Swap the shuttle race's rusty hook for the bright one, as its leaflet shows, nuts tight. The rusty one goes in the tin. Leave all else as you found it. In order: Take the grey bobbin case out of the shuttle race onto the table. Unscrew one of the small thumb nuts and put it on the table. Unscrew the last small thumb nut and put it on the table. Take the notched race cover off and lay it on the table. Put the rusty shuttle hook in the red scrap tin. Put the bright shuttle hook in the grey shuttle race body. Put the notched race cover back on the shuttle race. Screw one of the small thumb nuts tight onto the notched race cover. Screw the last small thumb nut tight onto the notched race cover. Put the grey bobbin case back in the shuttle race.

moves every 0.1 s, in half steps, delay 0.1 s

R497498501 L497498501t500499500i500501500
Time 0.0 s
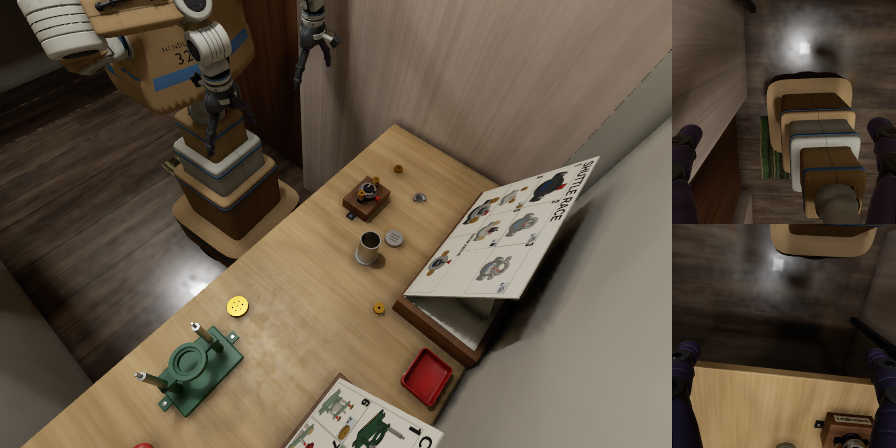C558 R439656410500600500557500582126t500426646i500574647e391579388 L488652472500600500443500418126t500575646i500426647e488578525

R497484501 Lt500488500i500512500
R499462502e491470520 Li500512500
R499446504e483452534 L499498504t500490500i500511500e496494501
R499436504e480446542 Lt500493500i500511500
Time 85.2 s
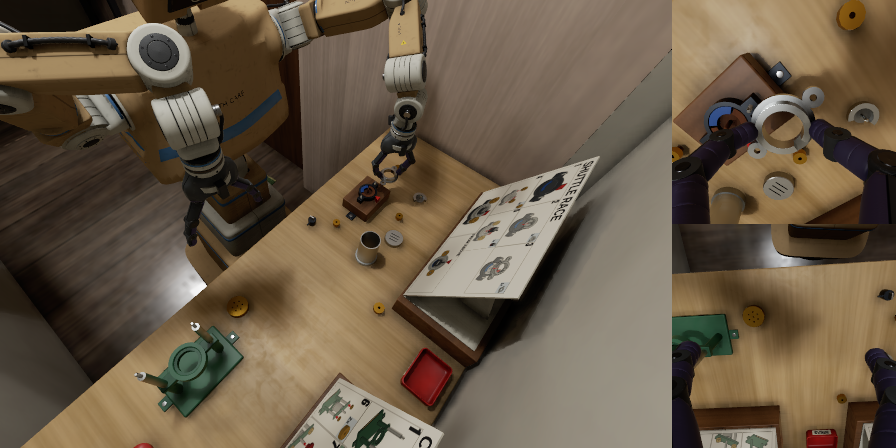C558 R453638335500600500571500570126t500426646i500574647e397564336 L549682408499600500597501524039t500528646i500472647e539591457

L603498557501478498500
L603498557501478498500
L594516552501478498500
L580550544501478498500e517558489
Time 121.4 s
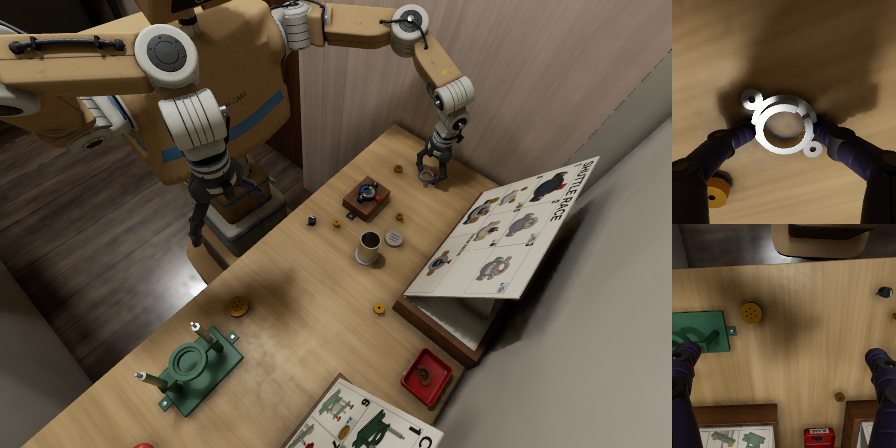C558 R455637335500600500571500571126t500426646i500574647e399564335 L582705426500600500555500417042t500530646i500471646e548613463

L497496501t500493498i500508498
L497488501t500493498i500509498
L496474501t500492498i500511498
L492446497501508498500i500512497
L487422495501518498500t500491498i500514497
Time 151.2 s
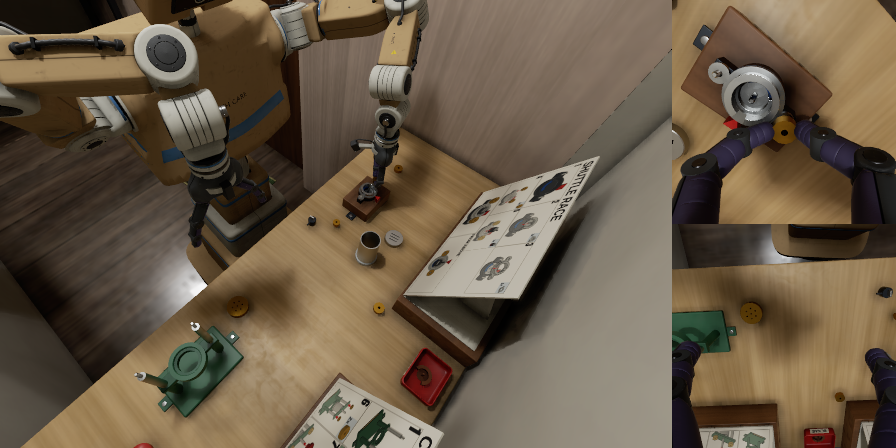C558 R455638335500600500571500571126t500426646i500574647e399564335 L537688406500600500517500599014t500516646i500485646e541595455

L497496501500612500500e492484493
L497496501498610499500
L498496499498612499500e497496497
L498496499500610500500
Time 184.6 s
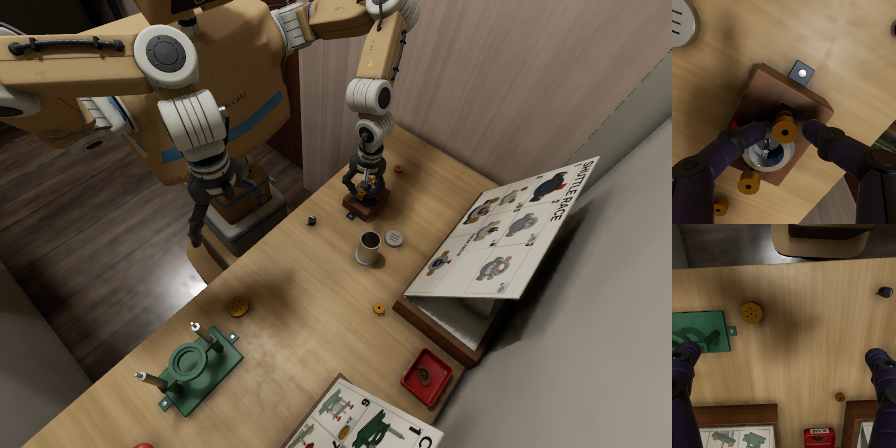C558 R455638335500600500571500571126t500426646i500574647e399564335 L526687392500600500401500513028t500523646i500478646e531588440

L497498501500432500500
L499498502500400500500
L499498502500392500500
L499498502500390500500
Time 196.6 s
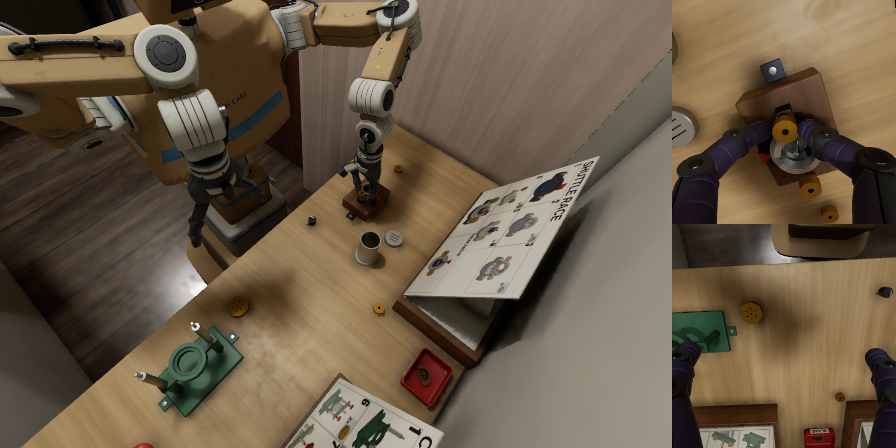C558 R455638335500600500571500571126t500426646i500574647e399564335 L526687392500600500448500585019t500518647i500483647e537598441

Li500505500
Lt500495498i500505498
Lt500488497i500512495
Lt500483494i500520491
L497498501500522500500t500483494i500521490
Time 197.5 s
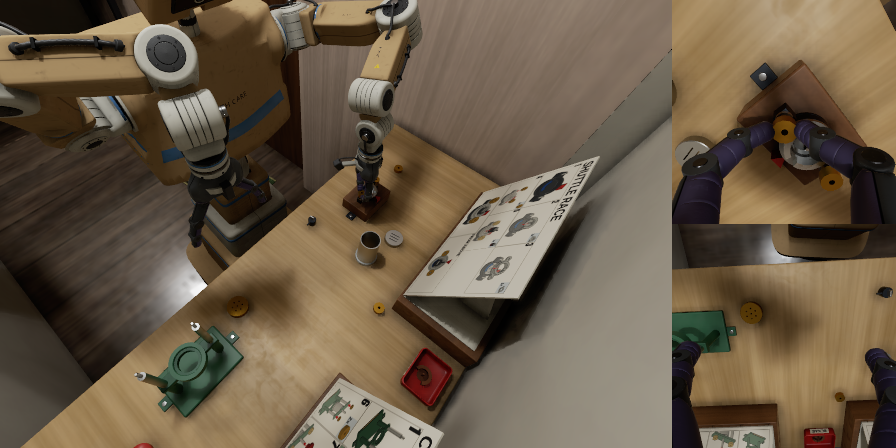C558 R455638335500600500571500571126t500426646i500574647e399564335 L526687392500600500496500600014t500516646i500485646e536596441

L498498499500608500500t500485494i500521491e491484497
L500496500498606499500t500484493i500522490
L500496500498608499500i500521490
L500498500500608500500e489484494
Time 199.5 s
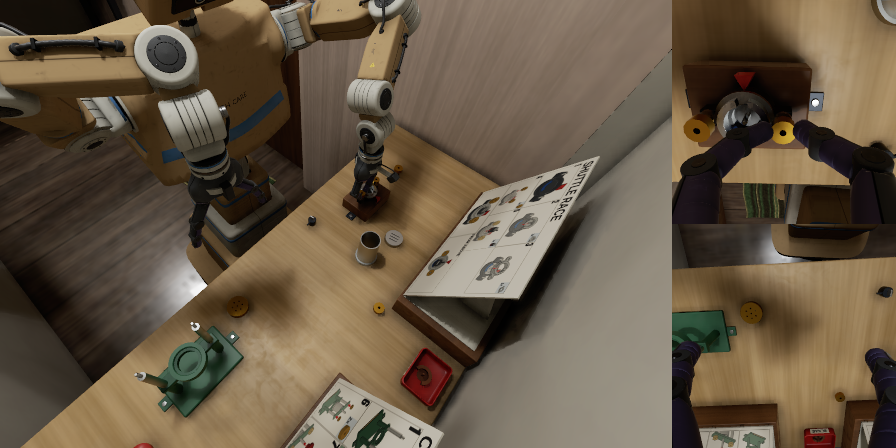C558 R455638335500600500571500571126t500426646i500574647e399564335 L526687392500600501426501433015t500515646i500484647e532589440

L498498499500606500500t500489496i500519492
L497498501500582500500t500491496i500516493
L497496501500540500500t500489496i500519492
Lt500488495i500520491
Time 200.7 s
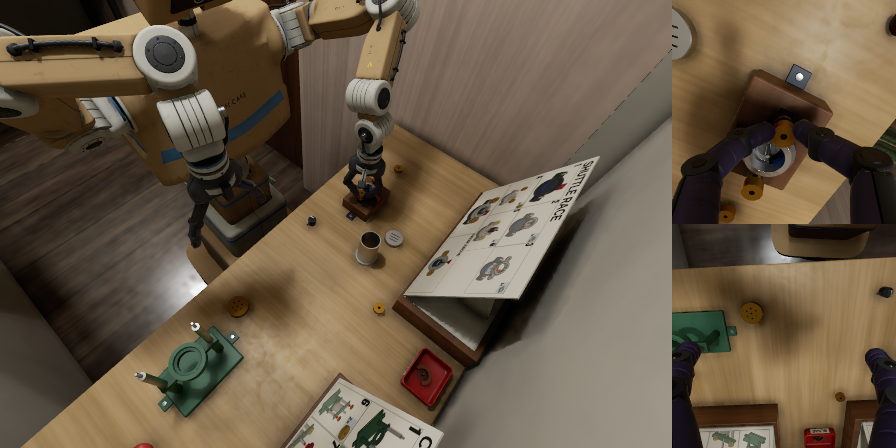C558 R455638335500600500571500571126t500426646i500574647e399564335 L526687391500600500402500520013t500515646i500485646e530587439

Lt500489496i500517493
Lt500496499i500506498
Lt500501500i500499500
Lt500503500i500497500
L500498506t500505500i500496500
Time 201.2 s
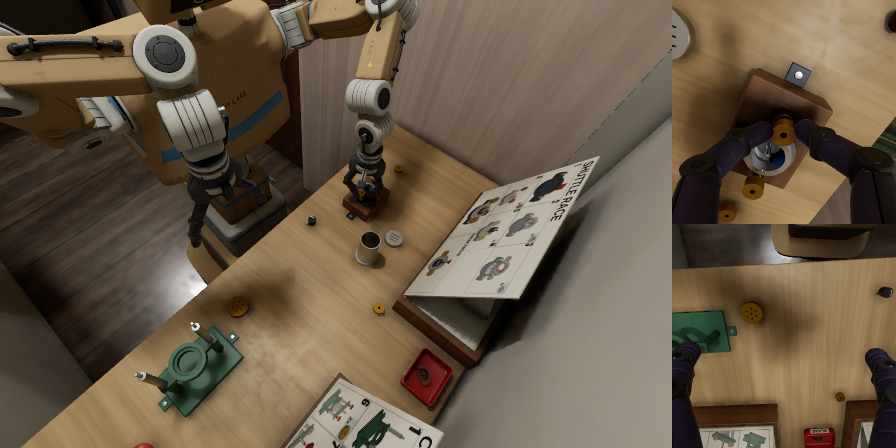C558 R455638335500600500571500571126t500426646i500574647e399564335 L526687392500600500402500520018t500517646i500483646e530587439

Lt500507500i500494500
Lt500505500
hold
L499494502
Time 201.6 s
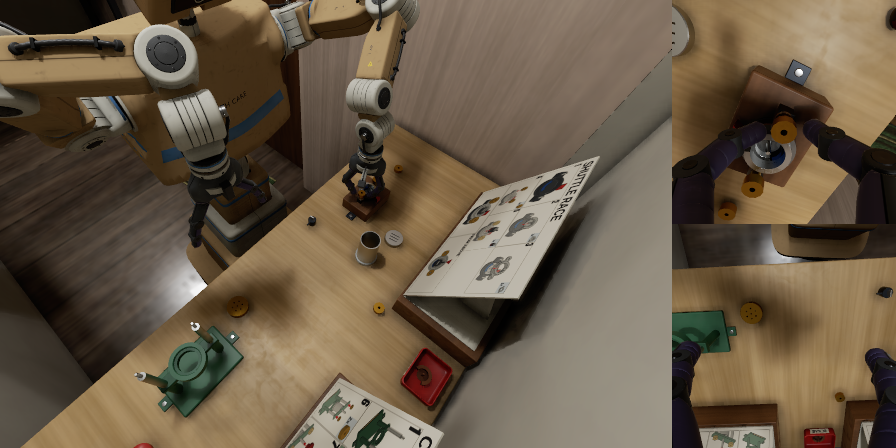C558 R455638335500600500571500571126t500426646i500574647e399564335 L526687392500600500402500520029t500524646i500478646e530587439

L497478501
L492462499500494500500
L459464485500468500500
L421476471500440500500
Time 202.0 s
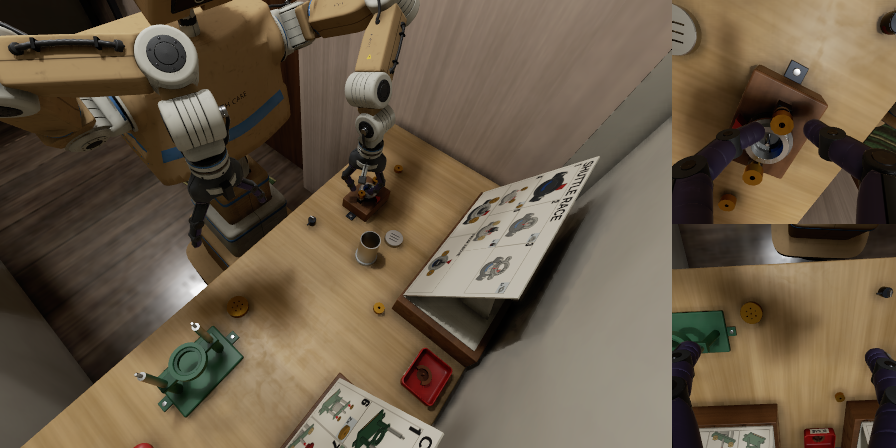C558 R455637335500600500571500571126t500426646i500574647e399564335 L522682391500600500401500510030t500524646i500477646e528584439

L400486464500428500500
L393496461500426500500
L395508461500424500500
L404518467500424500500
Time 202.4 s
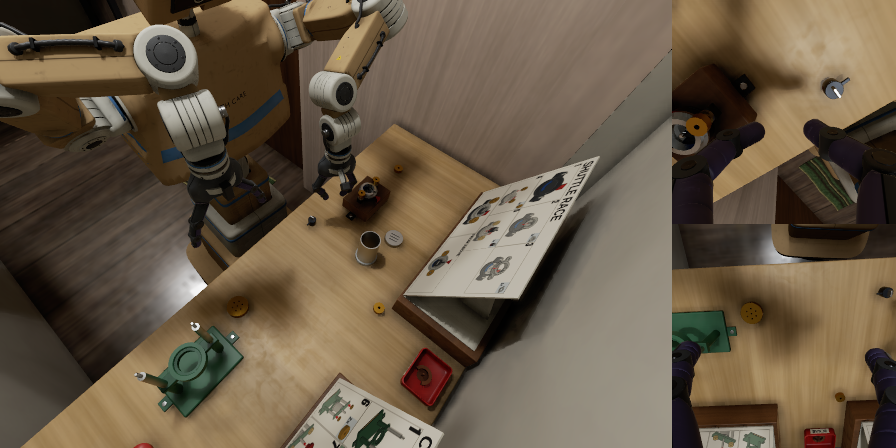C558 R455638335500600500571500571126t500426646i500574647e399564335 L503681383500600500407501464030t500524646i500477646e523586431

L434532478500424500500
L464542489499428502500
L486528497497454501500
hold
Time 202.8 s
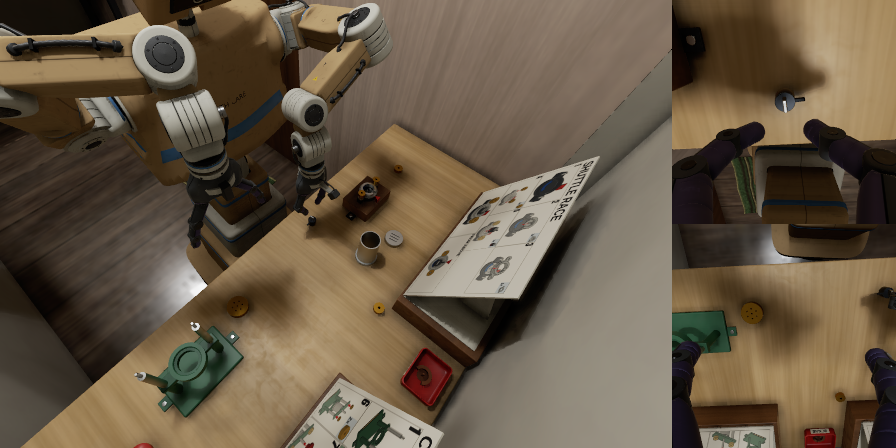C558 R455638335500600500571500571126t500426646i500574647e399564335 L491689379500600501439500420030t500524646i500477646e517595420

L499498504
hold
L499502502500500500500t500495500i500504500
L502524501
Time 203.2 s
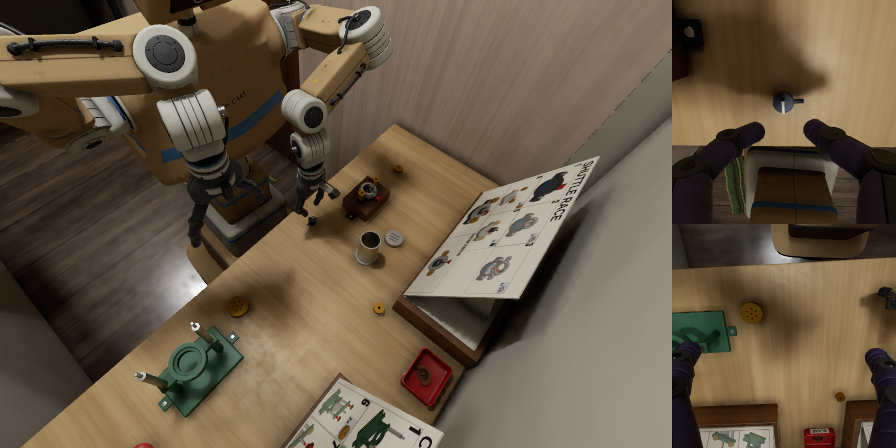C558 R455638335500600500571500571126t500426646i500574647e399564335 L491689379500600500440500420028t500523646i500478646e517595420

L504544499t500495500i500504500
L504540501t500498499
L501522503t500493498i500509497
L499516504t500497499i500503499
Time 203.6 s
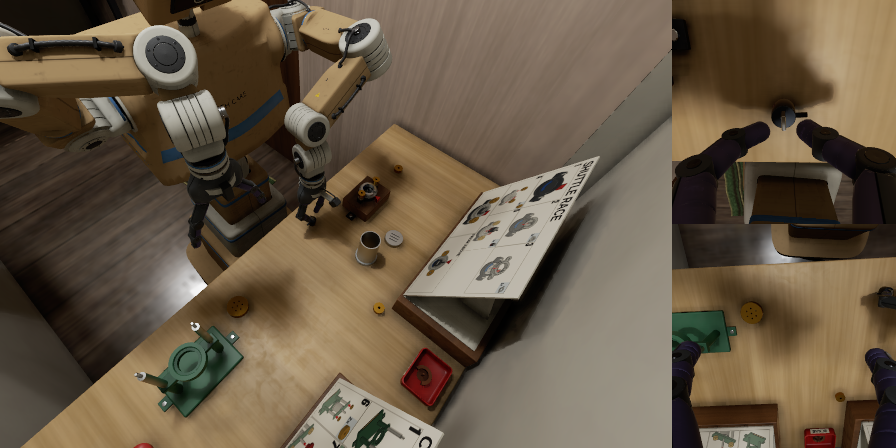C558 R455638335500600500571500571126t500426646i500574647e399564335 L492697378500600501440500420017t500517645i500483646e517601418

L499514504t500493498i500510497
L499506502t500503501i500497502
hold
hold
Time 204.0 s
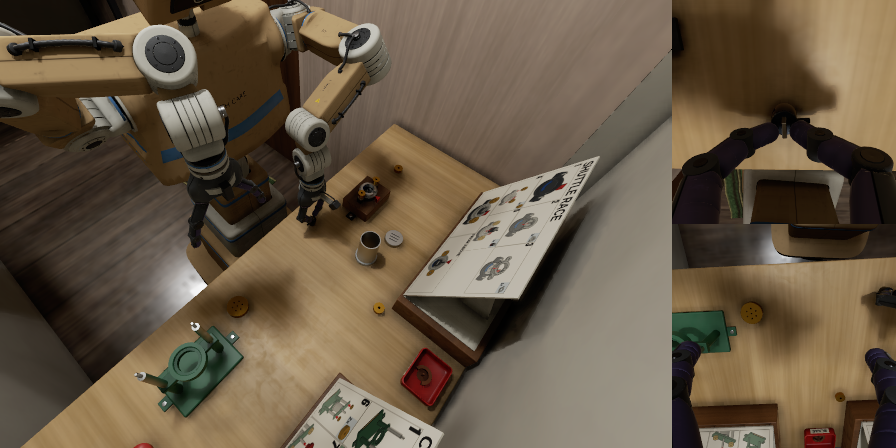C558 R455638335500600500571500571126t500426646i500574647e399564335 L492699378500600500440500420011t500514645i500487645e517602418

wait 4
L501498503
hold
hold
hold
Lt500496500i500505500
hold
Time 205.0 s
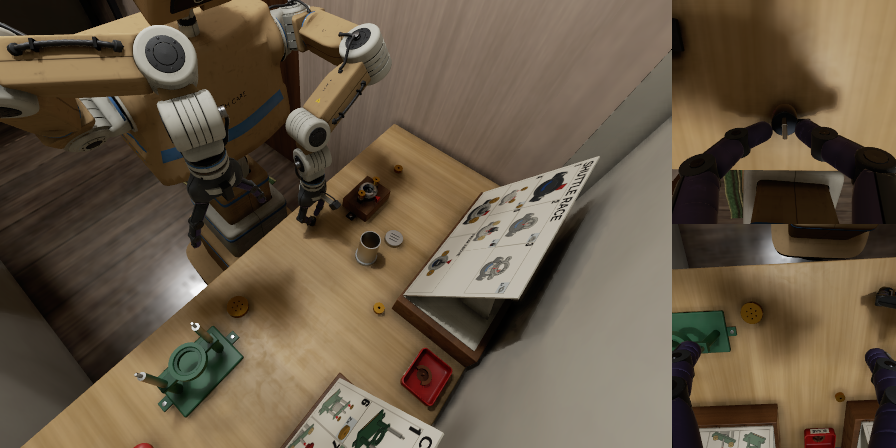C558 R455638335500600500571500571126t500426646i500574647e399564335 L492699378500600500440500420017t500517646i500483647e518602418

Lt500496500i500505500
Lt500496500i500505500
Lt500496500i500505500
Lt500496501i500505500
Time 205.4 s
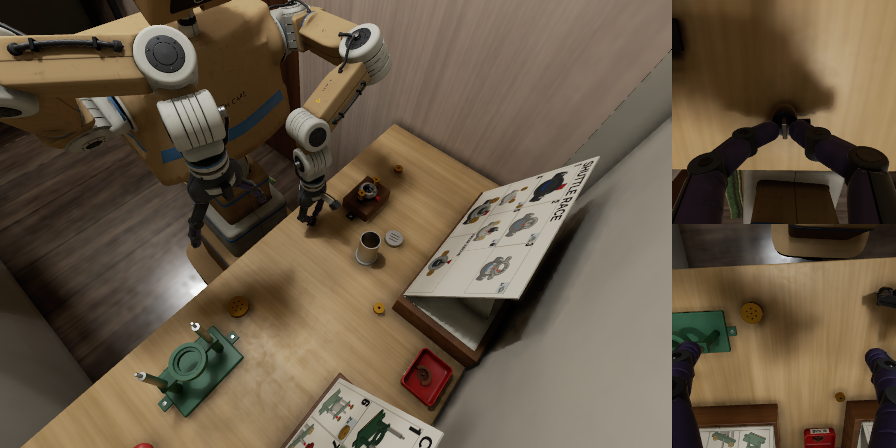C558 R455638335500600500571500571126t500426646i500574647e399564335 L492699378500600500440500420004t500511646i500490647e518602418

Lt500496501i500506500
Lt500499499i500504498
Lt500495496i500509495
Lt500491494i500515492
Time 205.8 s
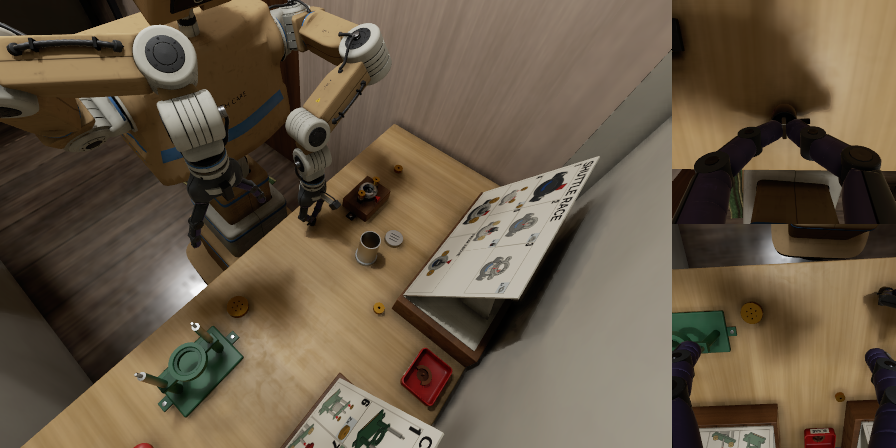C558 R455638335500600500571500571126t500426646i500574647e399564335 L492699378500600500440500420000t500510646i500493647e518602418

L499492502t500489495
L499482504e497484503
L501462504500480500500i500514493
L504434506500448500500
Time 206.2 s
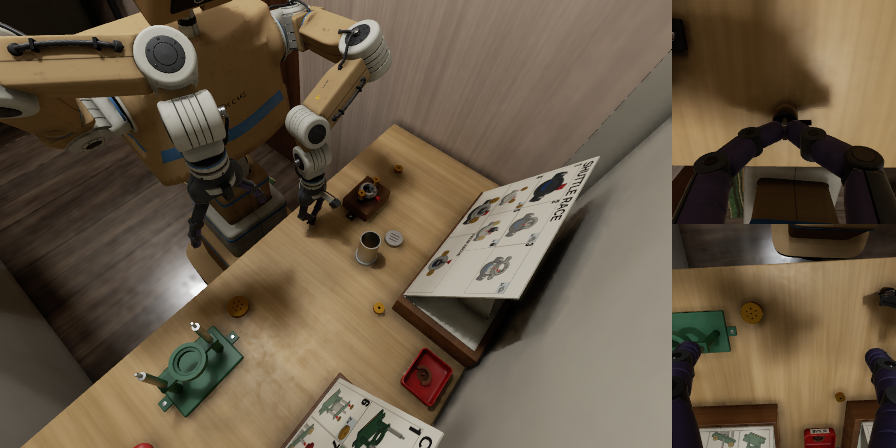C558 R455638335500600500571500571126t500426646i500574647e399564335 L492695379500600500445500417000t500509645i500493646e517599419

L521414512500426500500
L544408525500422500500e525448548
L571424539502420501500e536448564
L596460552502420501500e551476570
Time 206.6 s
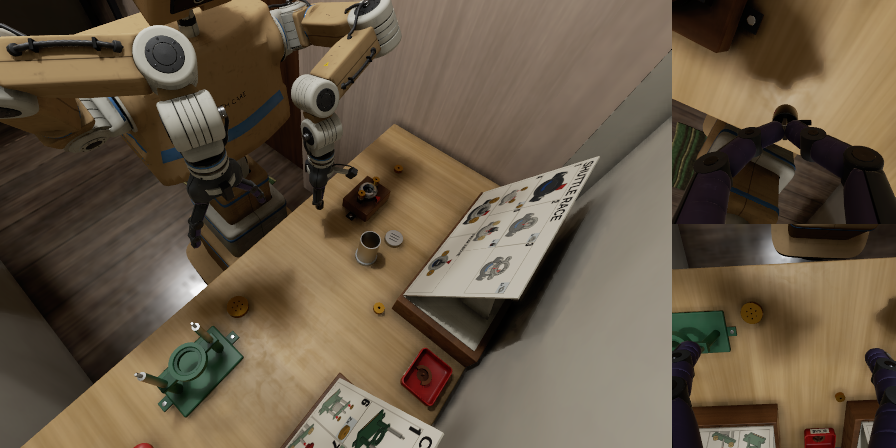C558 R455638335500600500571500571126t500426646i500574647e399564335 L499679382500600499491499400000t500509645i500493646e521591426

L608488559502420501500e557498572
L614496561502418501500e550498574
L600504554500420500500e539504563
L581516547501420498500
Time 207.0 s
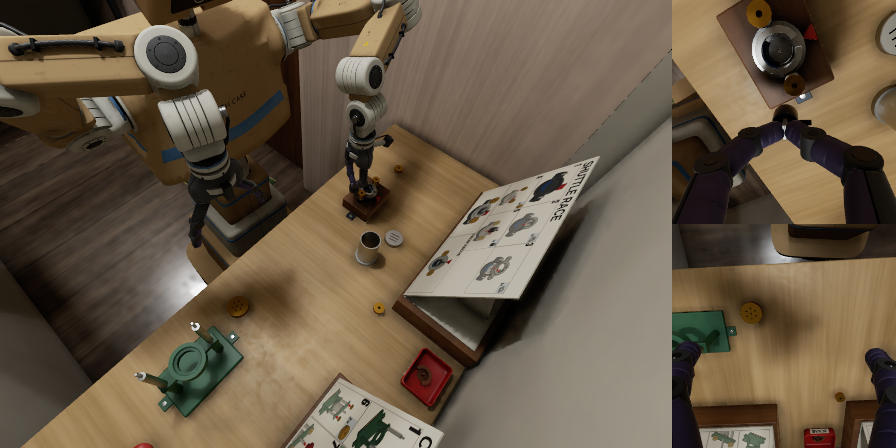C558 R455638335500600500571500571126t500426646i500574647e399564335 L522676394499600500550500414000t500509645i500493646e532588442

L554520533501438498500
L523514513501472498500
L501506503
hold
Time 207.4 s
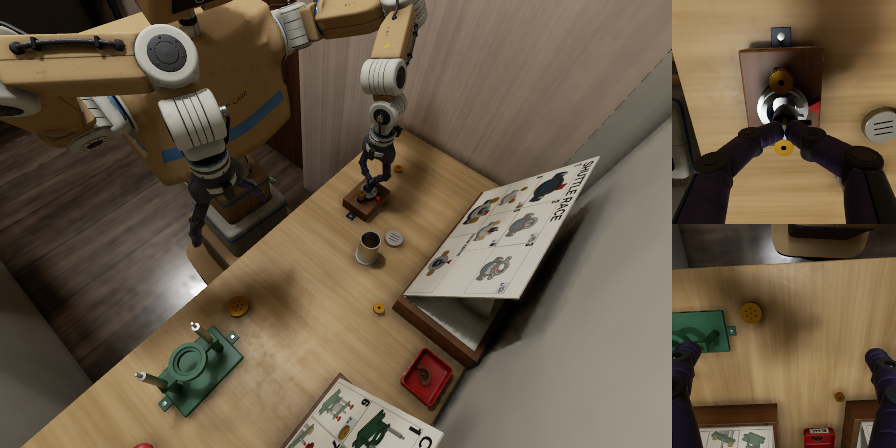C558 R455637335500600500571500571126t500426646i500574647e399564335 L532681399499600500578500437000t500509645i500493646e538592450

hold
hold
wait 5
L496504501
L495512502
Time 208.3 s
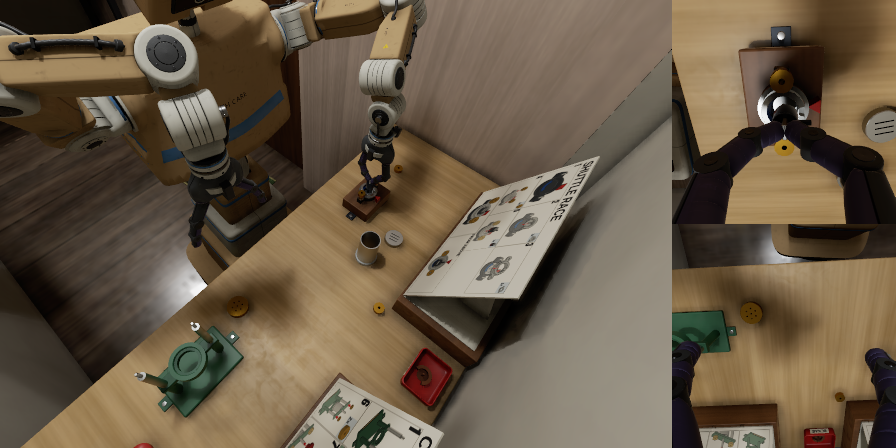C558 R455638335500600500571500571126t500426646i500574647e399564335 L532681399500600500577500436000t500509645i500493646e538592450

L495518502
L497520503
L499516502
L499510502500498500500
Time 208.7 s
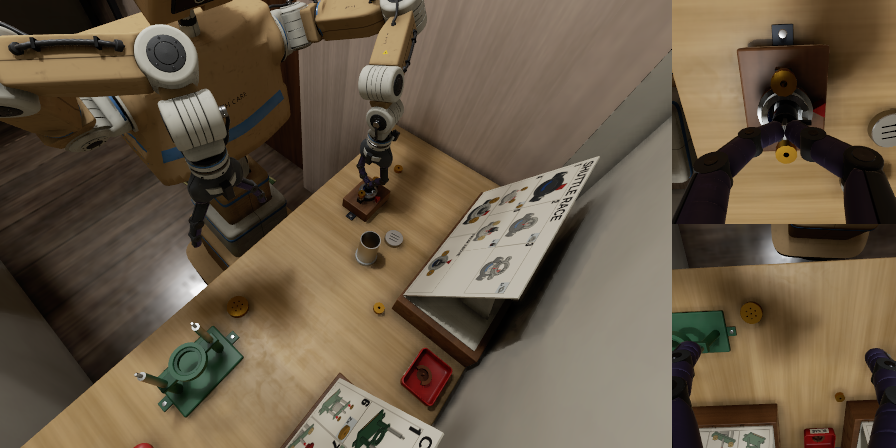C558 R455638335500600500571500571126t500426646i500574647e399564335 L531685399500600500577500436000t500509645i500493646e539594449

L497508501
L497508501
hold
hold
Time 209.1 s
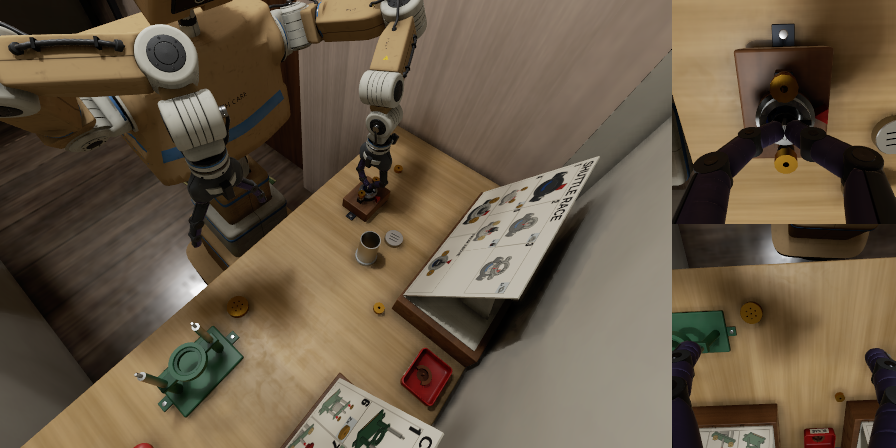C558 R455638335500600500571500571126t500426646i500574647e399564335 L531687399500600500578500437000t500509645i500493646e539596448

hold
hold
L497498501t500495498i500507497
Lt500500499i500501500
Lt500502500i500498500
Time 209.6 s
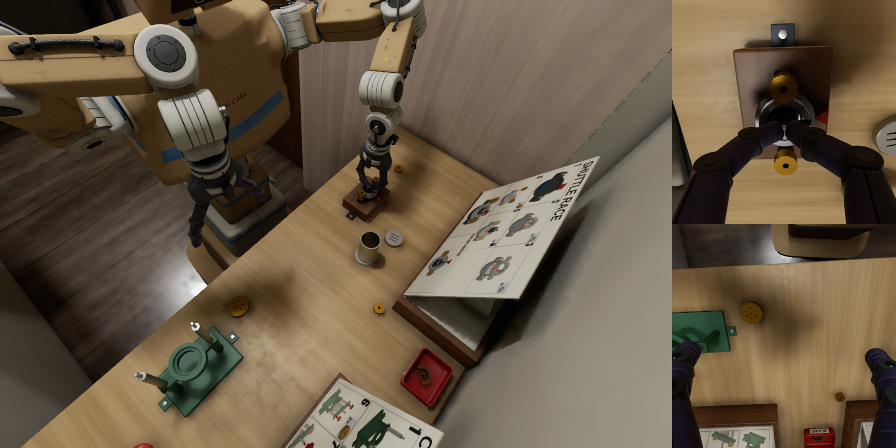C558 R455638335500600500571500571126t500426646i500574647e399564335 L531687399500600500578500437000t500509645i500493646e539596448

Lt500504500i500496500
Lt500510500i500488500
Lt500521500i500478500
Lt500516500i500482500
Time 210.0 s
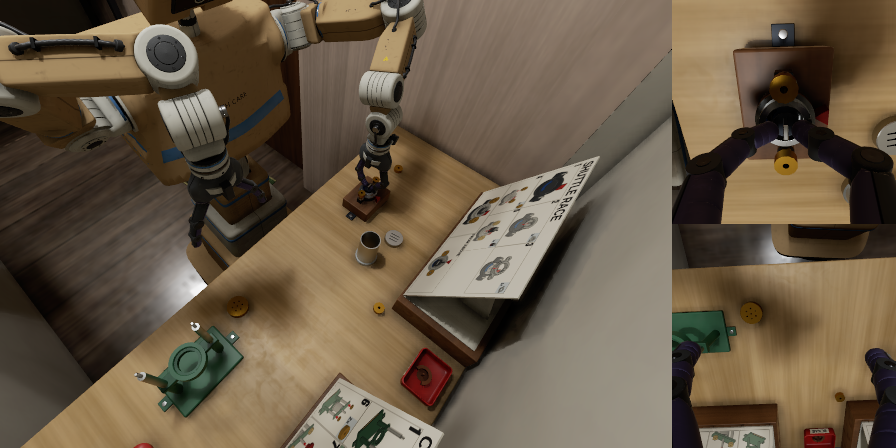C558 R455638335500600500571500571126t500426646i500574647e399564335 L531688399500600500578500437023t500521646i500482646e539596448

Lt500509500
hold
hold
L497490501
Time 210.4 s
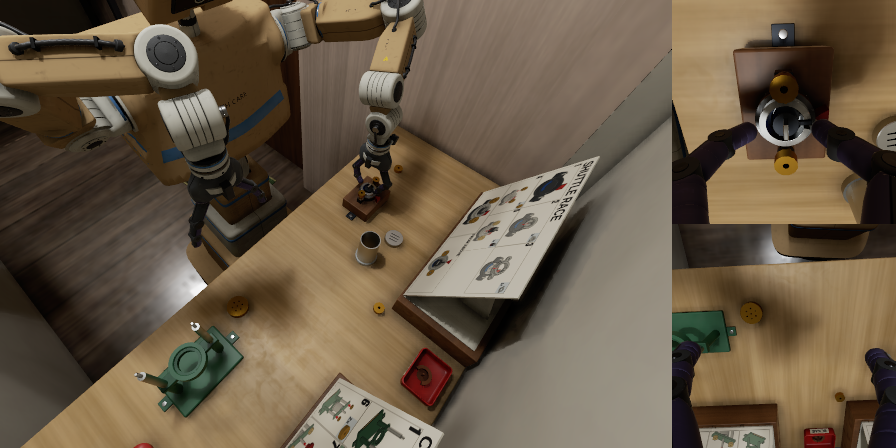C558 R455638335500600500571500571126t500426646i500574647e399564335 L531688399500600500578500437043t500530646i500471646e539596448

L497478501
L497460501
L499440502
L499418502e476444508
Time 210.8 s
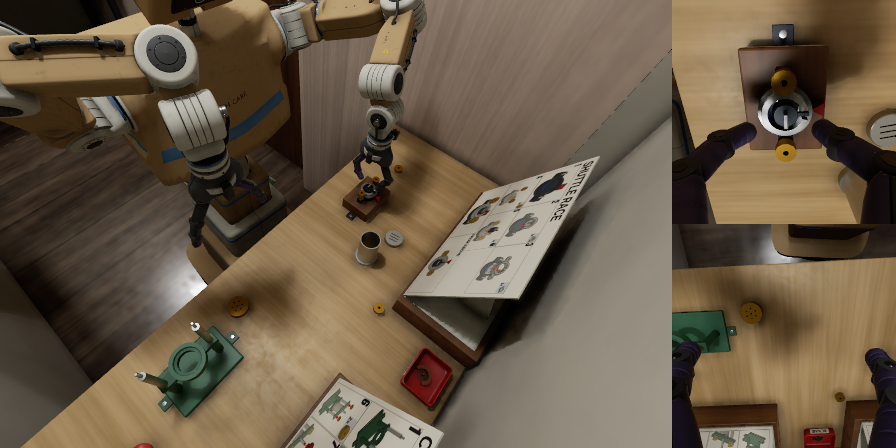C558 R455638335500600500571500571126t500426646i500574647e399564335 L531680399500600500578500437043t500530646i500470646e538592450

L497398501e464428510
L496398501e461430509
L497412501e460442505
L499440502e470462502
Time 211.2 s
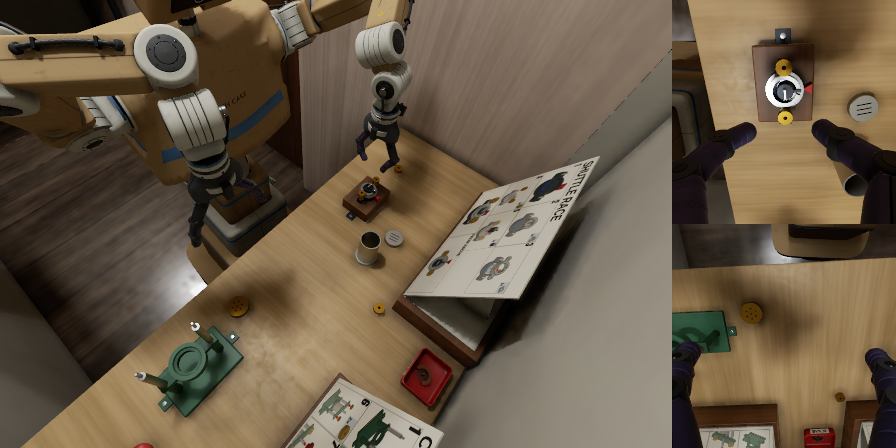C558 R455638335500600500571500571126t500426646i500574647e399564335 L531659399500600499578500437043t500530646i500470646e530576454

L497474501
hold
hold
hold
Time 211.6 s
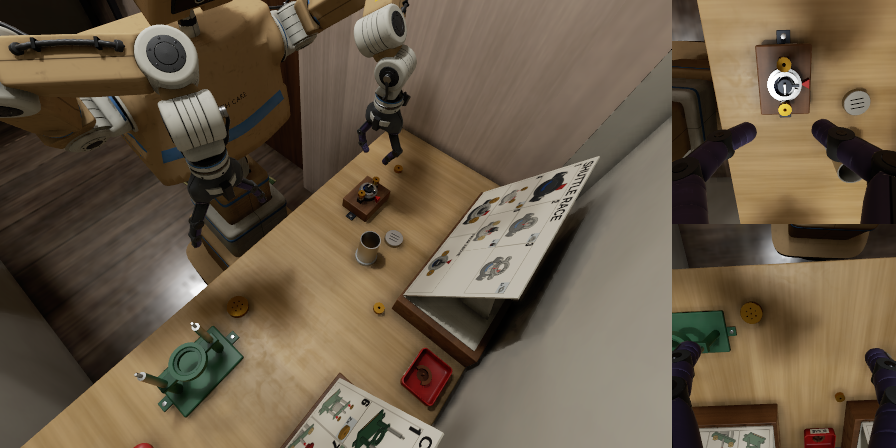C558 R455638335500600500571500571126t500426646i500574647e399564335 L531656399500600500578500437043t500530646i500470646e528575454

hold
hold
hold
hold
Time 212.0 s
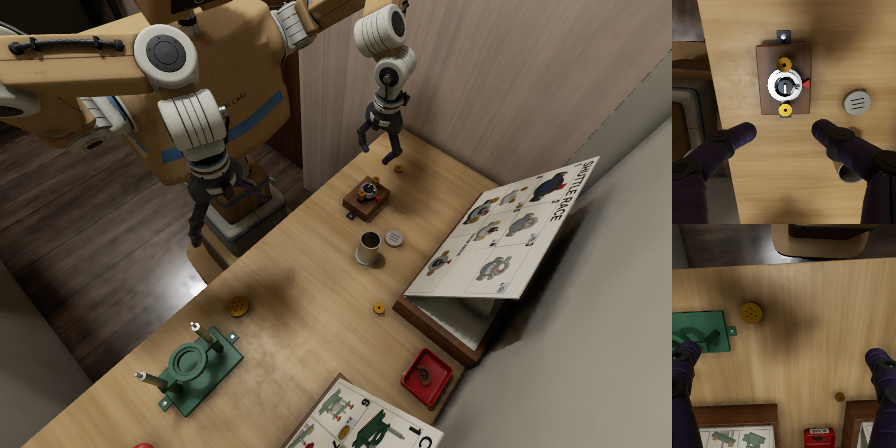C558 R455638335500600500571500571126t500426646i500574647e399564335 L531656399500600500578500437043t500530646i500470646e528575454

hold
hold
hold
hold
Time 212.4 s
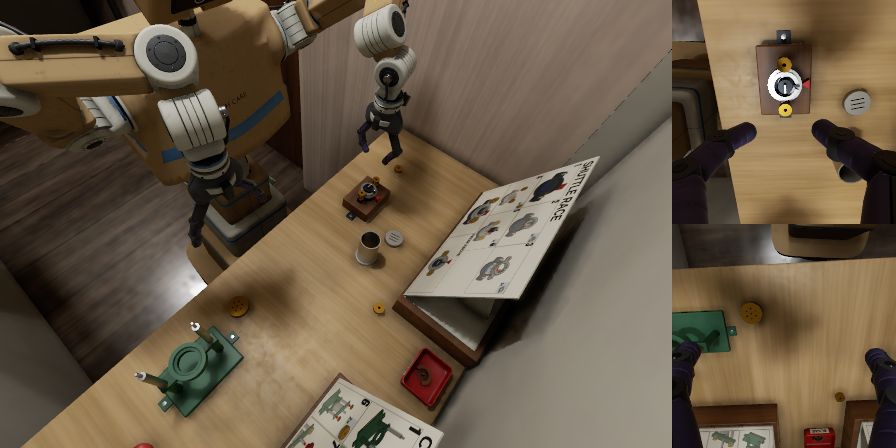C558 R455638335500600500571500571126t500426646i500574647e399564335 L531656399500600500578500437043t500530646i500470646e528575454

done
